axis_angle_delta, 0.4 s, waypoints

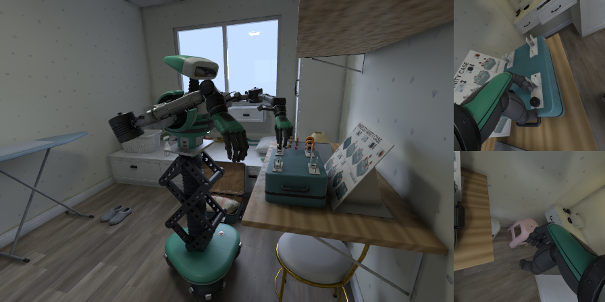R 423 -490 1116, 1 1 -100, 82 -57 0, 42, tips 15 18 125, 21 75 125, 4 76 125, -12 76 122, -28 78 109. L 504 -17 1029, -1 -1 -100, -42 91 -1, 48, tips 15 -18 124, 23 -75 125, 6 -87 125, -10 -40 66, -21 -40 59. Base. Camera 633 -1106 1336, -34 89 -30, 94 35 -4

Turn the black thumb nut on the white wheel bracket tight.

right position: 0.0 0.0 0.0; gripper: 4.2; thumb: 0.0 0.0 -0.1; index: 0.0 0.0 0.0; middle: 0.0 0.0 0.0; ring: 0.0 0.0 0.0; little: 0.0 0.0 0.0
left position: 0.0 0.1 0.1; rotation: 0.00 0.00 1.00 18.2; gripper: 4.3; thumb: 0.0 0.0 0.0; index: 0.0 0.0 0.0; middle: 0.0 1.1 0.0; ring: 0.0 0.0 0.0; little: 0.0 0.1 0.1
base: 0.0 0.0 0.0
